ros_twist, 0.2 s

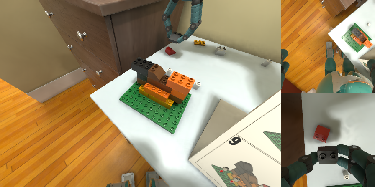R 521 -149 81, 1 -1 -100, -68 -74 0, 26, tips 0 -22 144, 12 21 146, -12 21 146. L 349 132 388, 0 0 -100, 0 -100 0, 126, tips 0 75 145, 12 -74 147, -12 -74 147. Base. Head -4 54. Camera 180 -5 223, 59 -4 -81, -7 -100 0

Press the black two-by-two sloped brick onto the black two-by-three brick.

right_twist: {linear: {x: -0.116, y: 0.103, z: 0.048}, angular: {x: 0.00, y: -0.01, z: 1.46}}
right_gripper: {position: 0.011}
right_thumb: {thumb_x: 0.000, thumb_y: 0.000, thumb_z: 0.000}
right_index: {index_x: 0.000, index_y: 0.000, index_z: 0.000}
right_middle: {middle_x: 0.000, middle_y: 0.000, middle_z: 0.000}
left_twist: {linear: {x: 0.000, y: 0.000, z: 0.000}, angular: {x: 0.00, y: 0.00, z: 0.00}}
left_gripper: {position: 0.126}
left_thumb: {thumb_x: 0.000, thumb_y: 0.000, thumb_z: 0.000}
left_index: {index_x: 0.000, index_y: 0.000, index_z: 0.000}
left_middle: {middle_x: 0.000, middle_y: 0.000, middle_z: 0.000}
cmd_vel: {linear: {x: 0.000, y: 0.000}, angular: {z: 0.00}}
head: {pan: 0.00, tilt: 0.00}
